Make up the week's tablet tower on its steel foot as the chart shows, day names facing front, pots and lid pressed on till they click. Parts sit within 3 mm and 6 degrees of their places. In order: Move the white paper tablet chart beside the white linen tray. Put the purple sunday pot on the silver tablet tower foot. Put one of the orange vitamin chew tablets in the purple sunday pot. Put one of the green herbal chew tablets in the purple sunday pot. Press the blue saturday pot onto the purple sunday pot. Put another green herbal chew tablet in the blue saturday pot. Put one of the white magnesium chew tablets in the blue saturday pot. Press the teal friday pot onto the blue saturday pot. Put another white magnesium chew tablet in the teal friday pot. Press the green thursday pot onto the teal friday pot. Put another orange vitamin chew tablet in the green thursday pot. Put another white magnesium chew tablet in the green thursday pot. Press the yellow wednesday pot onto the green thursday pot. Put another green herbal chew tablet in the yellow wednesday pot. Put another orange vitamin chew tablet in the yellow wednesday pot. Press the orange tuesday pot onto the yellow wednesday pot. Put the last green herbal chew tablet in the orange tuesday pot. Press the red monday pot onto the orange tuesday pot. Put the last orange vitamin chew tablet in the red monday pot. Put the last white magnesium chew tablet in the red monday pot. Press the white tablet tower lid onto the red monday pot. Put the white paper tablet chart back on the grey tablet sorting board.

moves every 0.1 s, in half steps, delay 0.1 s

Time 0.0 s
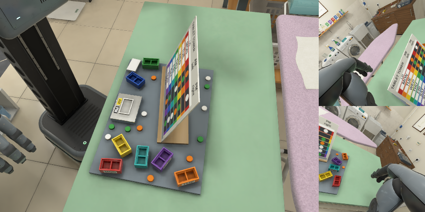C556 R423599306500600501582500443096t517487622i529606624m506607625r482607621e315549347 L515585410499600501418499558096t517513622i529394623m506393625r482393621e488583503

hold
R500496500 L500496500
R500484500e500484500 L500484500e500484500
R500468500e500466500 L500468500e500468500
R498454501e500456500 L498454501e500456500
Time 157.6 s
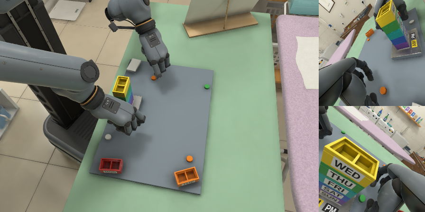C556 R467655342500600499596500472015t517525608i526568609m506544575r487540567e390543319 L488656394508600505453500588015t517476607i526432609m506456575r487459567e468616504

hold
hold
hold
R501516502497500502500
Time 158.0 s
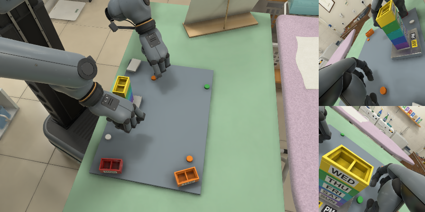C556 R467653342500600499596500472015t517525608i526568609m506544575r487540567e389541319 L488656394508600505453500588015t517476607i526432609m506456575r487459567e468616504

R501534502492500502500
R501550502492500502500
R501554502492500502500
R500544500492500502500
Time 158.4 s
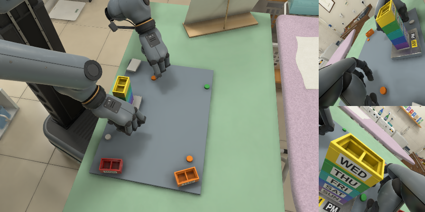C556 R467659343498600495596500472015t517525608i526568609m506544575r487540567e392546319 L488656394508600505453500588015t517476607i526432609m506456575r487459567e468616504

R498528501
R498518501497500499500
R498514501
R500508500
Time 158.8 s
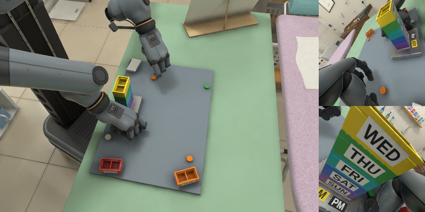C556 R467666342497600491596500472015t517525608i526568609m506544575r487540567e396551320 L488656394508600505453500588015t517476607i526432609m506456575r487459567e468616504

R500508500
hold
Ri500500501
R500504500
R499492498504500500500
R499474498510500497500
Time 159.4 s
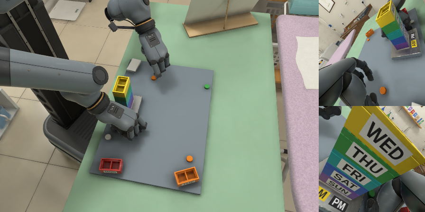C556 R467666343498600491596500472014t517525607i526568608m506544575r487540567e396551320 L488656394508600505453500588015t517476607i526432609m506456575r487459567e468616504

R499450498511500496500
R497438499510500497500
R498446501506500499500
R500464500
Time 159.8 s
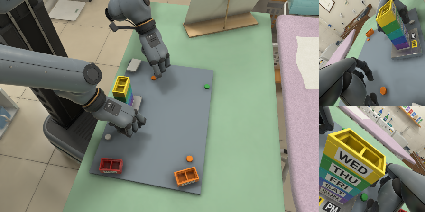C556 R467658342500600498596500472014t517525608i526568609m506544575r487540567e390545319 L488656394508600505453500588015t517476607i526432609m506456575r487459567e468616504

R502482499
R502494499
hold
hold
